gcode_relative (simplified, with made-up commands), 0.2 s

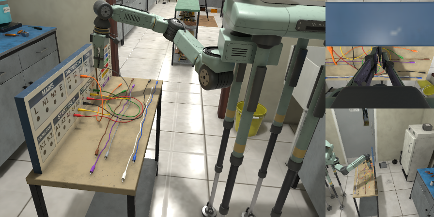R 756 -109 985, 14 0 -99, -1 -100 0, 10. Base. Camera 364 1019 1410, 6 -87 -49, -99 -10 4

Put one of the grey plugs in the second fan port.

G91 G1 X4.2 Y-0.1 Z0.1 A0.0 B0.0 C0.0 S0.3
